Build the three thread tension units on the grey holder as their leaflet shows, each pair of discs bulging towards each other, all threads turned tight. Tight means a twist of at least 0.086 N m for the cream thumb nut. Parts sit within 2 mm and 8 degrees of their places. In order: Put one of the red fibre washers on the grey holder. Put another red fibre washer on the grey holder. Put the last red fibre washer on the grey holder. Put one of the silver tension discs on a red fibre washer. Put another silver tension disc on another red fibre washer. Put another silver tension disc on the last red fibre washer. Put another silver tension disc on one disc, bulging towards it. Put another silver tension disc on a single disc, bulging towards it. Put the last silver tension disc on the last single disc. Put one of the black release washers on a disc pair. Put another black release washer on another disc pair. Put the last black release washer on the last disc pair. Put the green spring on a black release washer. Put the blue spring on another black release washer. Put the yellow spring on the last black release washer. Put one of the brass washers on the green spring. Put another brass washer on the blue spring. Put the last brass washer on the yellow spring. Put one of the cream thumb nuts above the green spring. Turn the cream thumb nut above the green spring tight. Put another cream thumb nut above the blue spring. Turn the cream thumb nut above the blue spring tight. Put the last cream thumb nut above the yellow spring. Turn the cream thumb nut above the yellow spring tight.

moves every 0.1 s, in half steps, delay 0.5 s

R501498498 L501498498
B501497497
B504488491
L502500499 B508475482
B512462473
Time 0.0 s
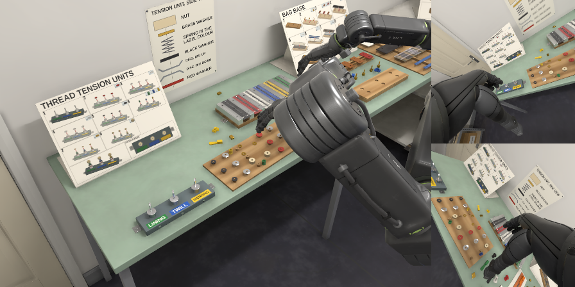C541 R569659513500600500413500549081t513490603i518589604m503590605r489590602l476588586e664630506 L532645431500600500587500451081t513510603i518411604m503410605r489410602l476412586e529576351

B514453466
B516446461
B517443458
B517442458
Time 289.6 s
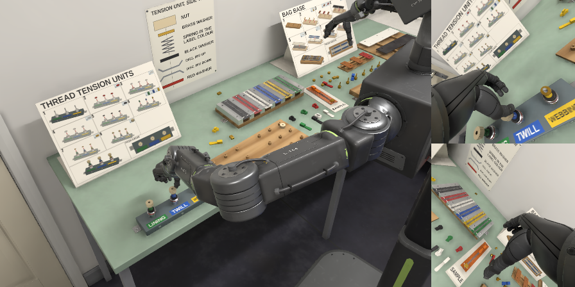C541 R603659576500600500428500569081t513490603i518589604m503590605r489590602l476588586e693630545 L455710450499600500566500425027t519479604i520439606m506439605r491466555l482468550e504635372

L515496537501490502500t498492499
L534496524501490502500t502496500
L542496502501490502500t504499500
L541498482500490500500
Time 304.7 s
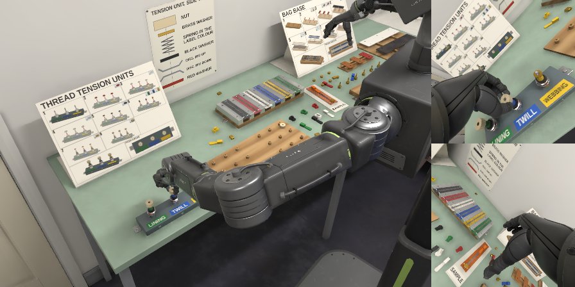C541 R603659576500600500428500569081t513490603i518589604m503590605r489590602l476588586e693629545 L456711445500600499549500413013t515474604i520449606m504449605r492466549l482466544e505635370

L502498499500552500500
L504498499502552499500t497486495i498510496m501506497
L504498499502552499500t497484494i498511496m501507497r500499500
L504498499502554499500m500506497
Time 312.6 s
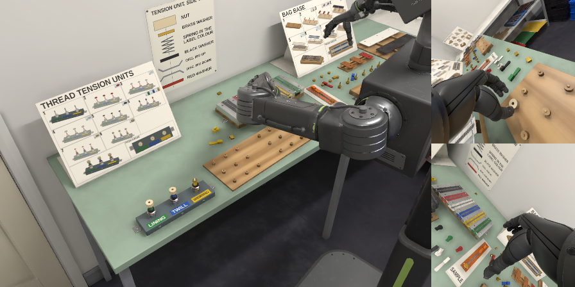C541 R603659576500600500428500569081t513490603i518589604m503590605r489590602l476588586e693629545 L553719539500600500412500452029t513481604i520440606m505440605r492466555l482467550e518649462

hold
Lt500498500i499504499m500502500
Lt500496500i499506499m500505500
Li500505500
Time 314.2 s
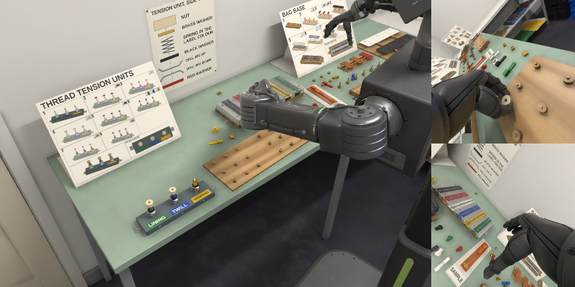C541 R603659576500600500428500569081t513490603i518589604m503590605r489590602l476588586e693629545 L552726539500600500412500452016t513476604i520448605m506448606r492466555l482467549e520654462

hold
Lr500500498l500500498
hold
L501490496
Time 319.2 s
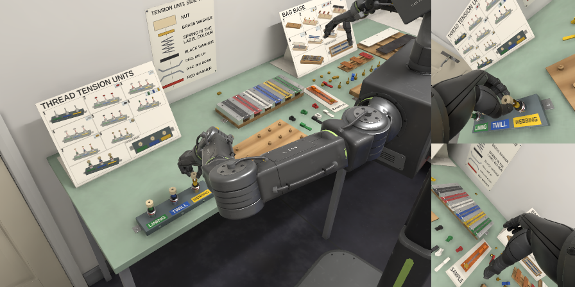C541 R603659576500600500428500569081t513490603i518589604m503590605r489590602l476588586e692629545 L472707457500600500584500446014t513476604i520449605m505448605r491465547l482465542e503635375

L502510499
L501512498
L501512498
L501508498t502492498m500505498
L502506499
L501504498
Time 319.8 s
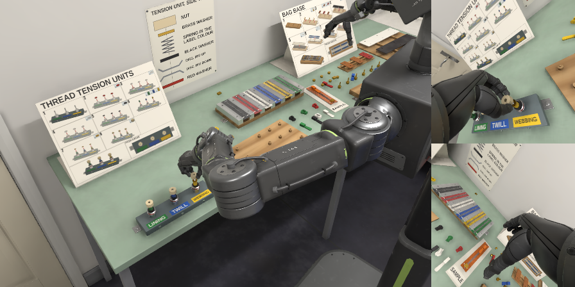C541 R603659576500600500428500569081t513490603i518589604m503590605r489590602l476588586e692629545 L472707458500600500584500445014t511475604i520449605m505448606r491464547l482465542e502635375

hold
hold
L501502498500524500500
L501502498500546500500
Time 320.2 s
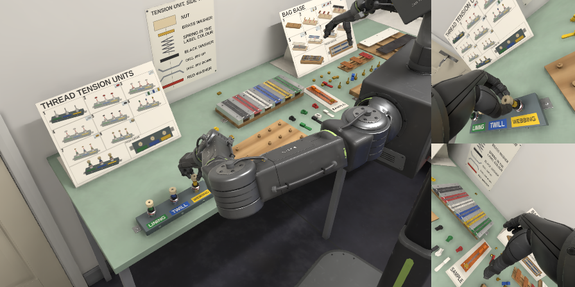C541 R603659576500600500428500569081t513490603i518589604m503590605r489590602l476588586e692629545 L472709457500600500584500445015t512475605i520449605m506448606r491464547l482465542e502635376

L501502498500566500500
L501502498500574500500
L502502499502578499500e502486493
Re498504501 L501502498502574499500t501494498i499503499m500504499
L502500499502556501500t500498500i500501500m500501500
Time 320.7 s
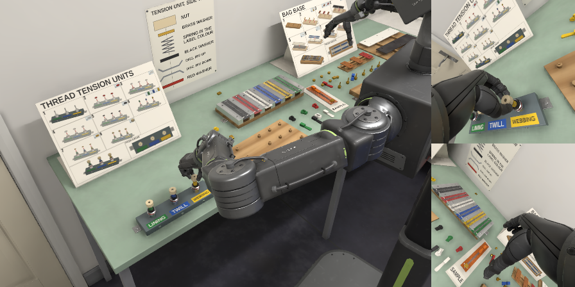C541 R603659576500600500428500569081t513490603i518589604m503590605r489590602l476588586e692629545 L472710458500600500581500441014t512475604i520449605m506448606r491464547l482465542e503635374

Lt500501500i500499500m500499500
Lt500501500i500499500
Lt500502500i500498500m500498500
L499500498t500502500i500497500m500497500
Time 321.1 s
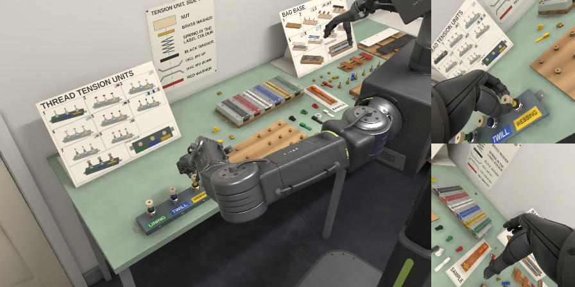C541 R603659576500600500428500569081t513490603i518589604m503590605r489590602l476588586e693629545 L473710457500600499553499415014t512475604i520449605m506448606r491464547l482465542e504634373

Lt500505500i500494500m500494500r500501501l500501501
hold
Lt500502500i500496500r500502505l500501503
L502498499r500501504l501502504
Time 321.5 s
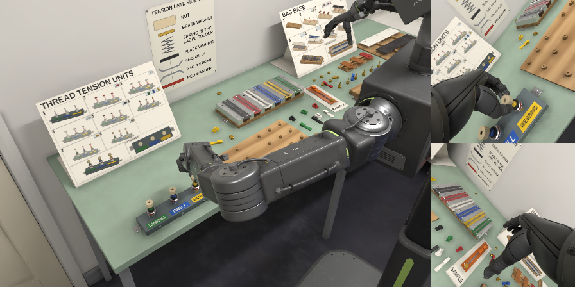C541 R603659576500600500428500569081t513490603i518589604m503590605r489590602l476588586e692630545 L473710458500600500536500407017t512477604i520448605m506447606r491464547l482465542e504634373

L498498501t500501500i500498500m500498500l501501505
L482498509500498500500r500500502
L462498521500494500500l500500503
L457500533500492500500r500500502
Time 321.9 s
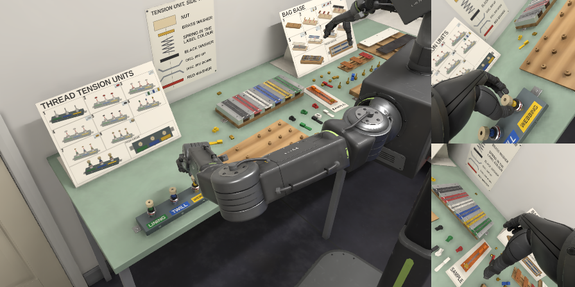C541 R603659576500600500428500569081t513490603i518589604m503590605r489590602l476588586e692630545 L472710457500600500536500407027t512481605i520442605m506441606r492465548l482466543e504634373

L466500541500490500500
L487498543500490500500t501497500r500500502
L508498541500490500500
L529498527501490502500
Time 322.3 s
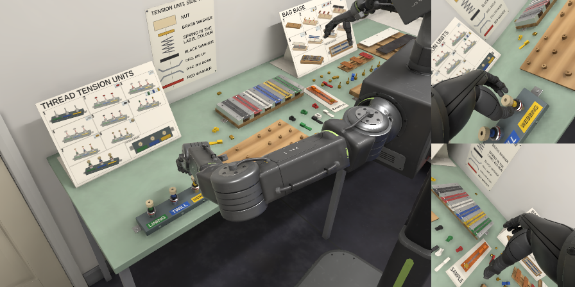C541 R603659576500600500428500569081t513490603i518589604m503590605r489590602l476588586e692630545 L471710458500600500536500407030t512482604i520440605m506439606r492466552l482467548e503634374

L541498511501490502500r500500501
L540498488501490502500e507496479
L531498470502490499500
L513500457500490500500t500502500
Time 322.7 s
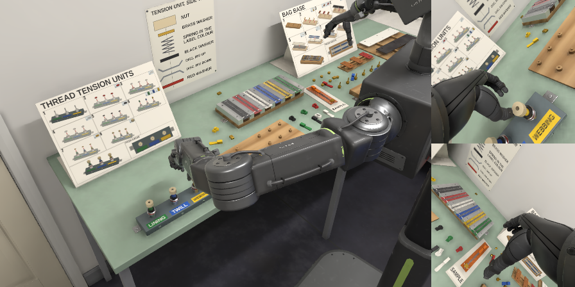C541 R602659576500600500428500569081t513490603i518589604m503590605r489590602l476588586e692630545 L466710464500600500541500409031t512482605i520440605m506439606r492466554l482467550e500634381

L493500454500490500500t499503500
L473502462500490500500t497505500
L458502477500490500500t494506500
L452502499500492500500
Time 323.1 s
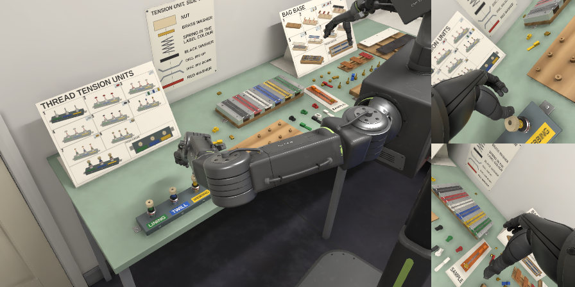C541 R603659576500600500428500569081t513490603i518589604m503590605r489590602l476588586e693630545 L471710466499600500546500411029t513480605i520440605m506439606r492466555l482467550e500634379

L455502519500492500500
L476502538500492500500t491493499
L500500544500490500500t496492499
L526496532500490500500t501496500
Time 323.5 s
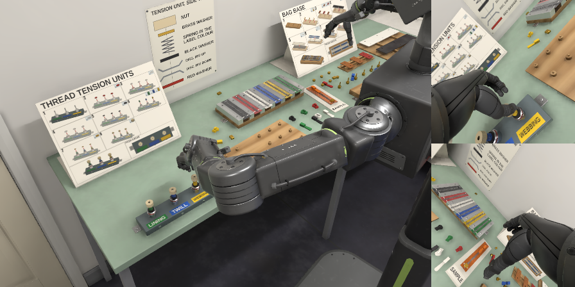C541 R603659576500600500428500569081t513490603i518589604m503590605r489590602l476588586e693630545 L471710461500600500550500414031t522482604i520440605m506439606r492466555l482467550e502634375

L540496516501490502500t504498501
L541498492500490500500
L536500473500490500500t502500500
L520500459502490499500
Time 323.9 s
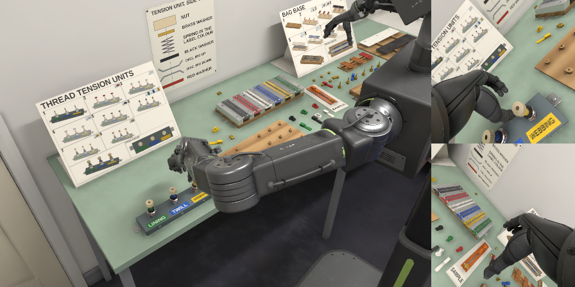C541 R602659576500600500428500569081t513490603i518589604m503590605r489590602l476588586e692630545 L465711463500600500554500416033t509485604i520440605m506439606r492466555l482467550e500634381

L499500452500490500500t500504500
L478500459500490500500
L460500470500490500500t495506501
L452502491500490500500t491505501
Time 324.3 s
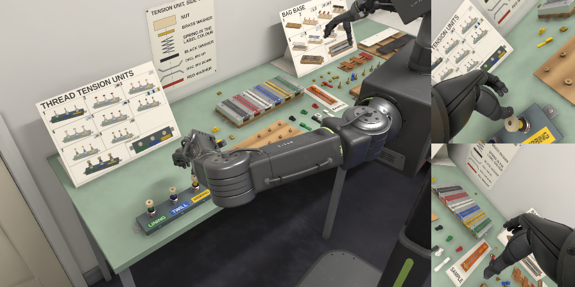C541 R603659576500600500428500569081t513490603i518589604m503590605r489590602l476588586e692630545 L470710466500600500559500419028t512480605i520440605m506439606r492466555l482467550e500635380

L454502513500492500500e485494534
L470502534500492500500t492493499
L494498543500492500500t496492499
L518496534501490502500t499495499
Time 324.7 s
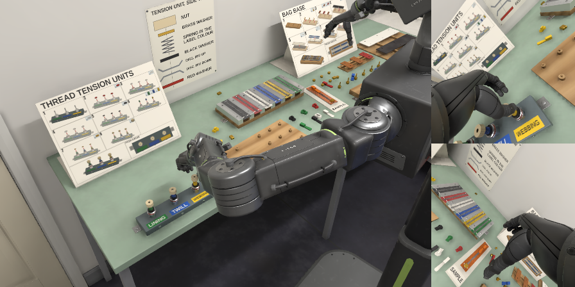C541 R603659576500600500428500569081t513490603i518589604m503590605r489590602l476588586e693630545 L471710460500600500563500422031t521482604i520440605m506439606r492466555l482467550e502635375

L535496521501490502500t503498500
L541498499501490502500
L538500481500490500500t503500500
L524502462500490500500t502502500
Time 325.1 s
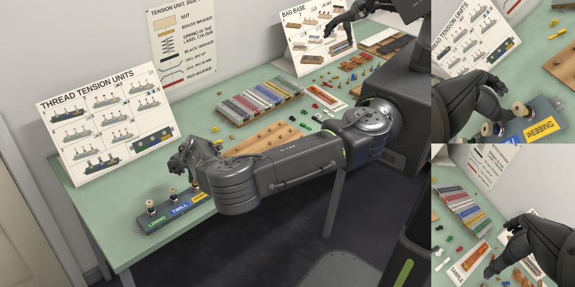C541 R602659576500600500428500569081t513490603i518589604m503590605r489590602l476588586e692630545 L464711462501600500567499426034t510485605i520440605m506439606r492466555l482467550e500634380

L507502452500490500500t501505501
L485502454500490500500t499507501
L467500464500490500500t496507501
L454502484500490500500t492506501
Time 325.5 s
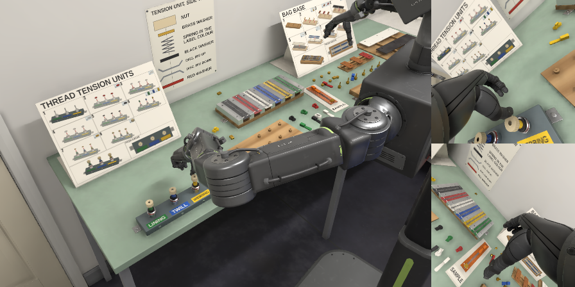C541 R603659576500600500428500569081t513490603i518589604m503590605r489590602l476588586e693629545 L469710465500600500571500429027t512479604i520440605m506439606r492466555l482467550e500635381

L451502504500490500500
L464502527500490500500t490493499
L484500540500490500500t495491499
L511498538500490500500t498492499e486500537
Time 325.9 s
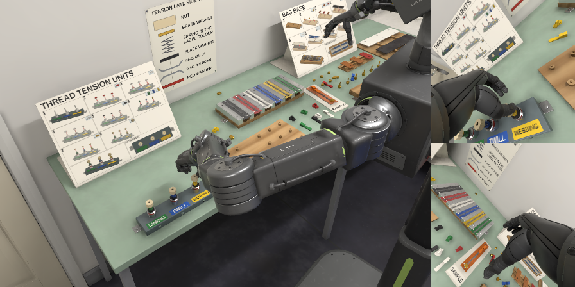C541 R603659576500600500428500569081t513490603i518589604m503590605r489590602l476588586e693629545 L470710460500600500574500433030t522482605i520440605m506439606r492466555l482467550e502636376

L532496526501490502500t502496500e491498526
L543496506501492502500t503499500
L544498485500490500500t504500500
L530500466500490500500t503502500
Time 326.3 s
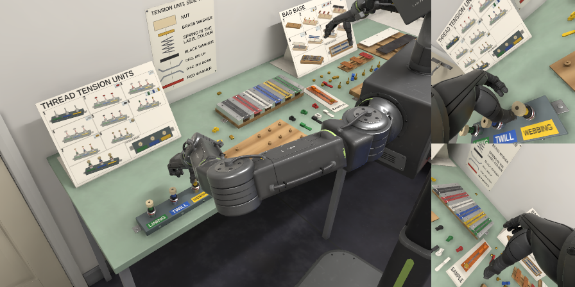C541 R602659576500600500428500569081t513490603i518589604m503590605r489590602l476588586e692630545 L464711460500600500578500437035t510487605i520440605m506439606r492466555l482467550e500636380

L516502456500490500500t501505501
L515502456
L517500464t496506501
L514500477t493504500
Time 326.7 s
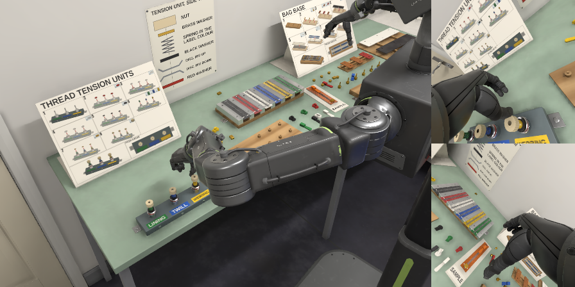C541 R603659576500600500428500569081t513490603i518589604m503590605r489590602l476588586e693629545 L468710465500600500581500441027t511479604i520440605m506439606r492466555l482467550e499635382

hold
Lt499499500
hold
Lt501498500
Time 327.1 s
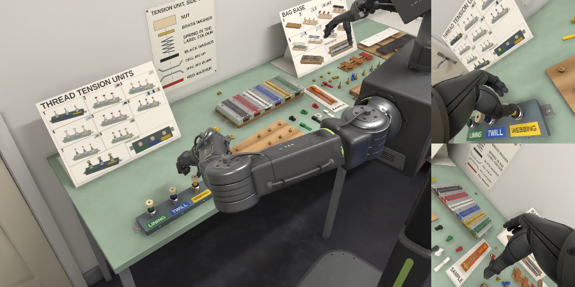C541 R603659576500600500428500569081t513490603i518589604m503590605r489590602l476588586e693629545 L471710460500600500584500445030t517482605i520440605m506439606r492466555l482467550e502636377

L501498498
L497498497
L477498494
L457498494
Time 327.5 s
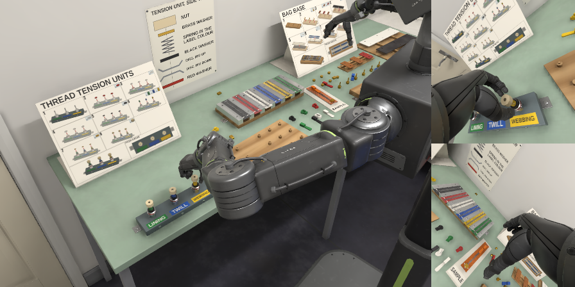C541 R603659576500600500428500569081t513490603i518589604m503590605r489590602l476588586e692629545 L472711457500600500584500445032t512484605i520440605m506439606r492466555l482467550e502636376

L446498501
L448498515
L465498529
L485498542t501497499
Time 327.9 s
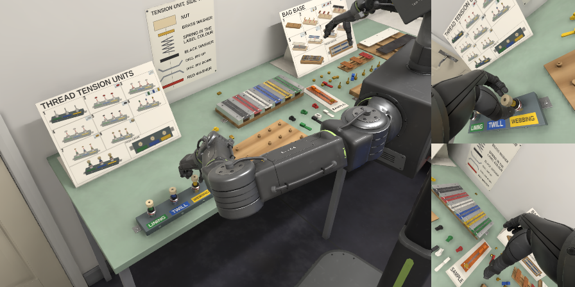C541 R603659576500600500428500569081t513490603i518589604m503590605r489590602l476588586e692629545 L472710457500600500584500445031t512482605i520440605m506439606r492466555l482467550e502636376

L510500541
L530498531
L543498511
L545498489e504498486
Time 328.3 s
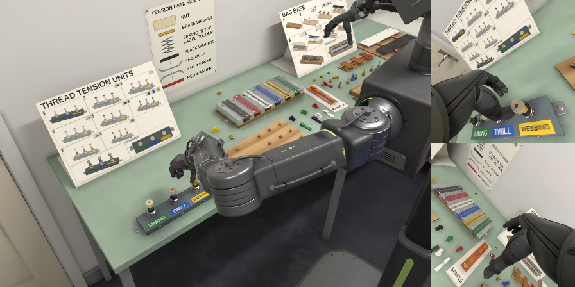C541 R603659576500600500428500569081t513490603i518589604m503590605r489590602l476588586e692629545 L464710459500600500584500445032t512483605i520440605m506439606r492466555l482467550e501636379

L533500470t500502501e510492470
L516500456t499504501
L493502454t497506501
L472502460t495506501
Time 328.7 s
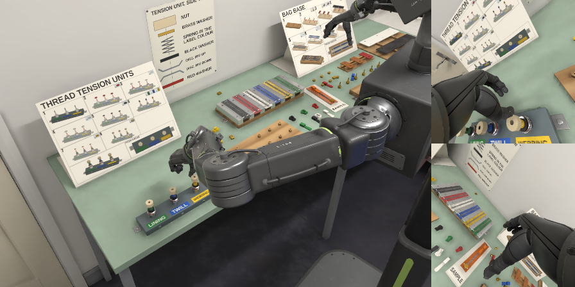C541 R603659576500600500428500569081t513490603i518589604m503590605r489590602l476588586e693629545 L466710464500600500584500445028t513480604i520440605m506439606r492466555l482467550e499636383

L457502479t491505501
L450502500t490499500
L463502525t492494499
L482500540t496493499
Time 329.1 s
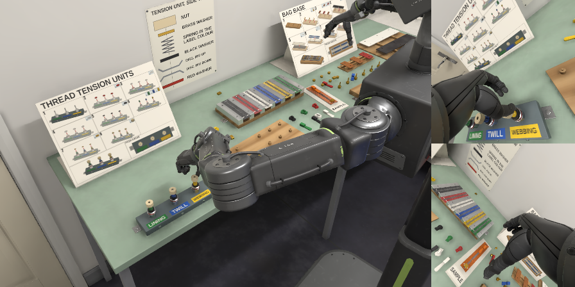C541 R603659577500600500428500569081t513490603i518589604m503590605r489590602l476588586e693629545 L470710460499600500584500445029t520480604i520440605m506439606r492466555l482467550e501635378

L512498540t501496500
L532496531t504498500
L543498511
L545500489
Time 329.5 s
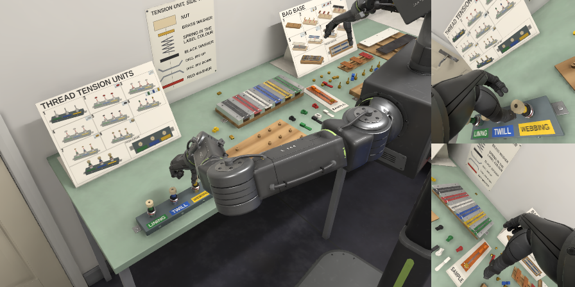C541 R602659576500600500428500569081t513490603i518589604m503590605r489590602l476588586e692630545 L464711458500600500584500445034t510486605i520440605m506439606r492466555l482467550e501635379

L533500470t502503500
L516500456t501506501
L493500454t498507501
L472500460t495507501
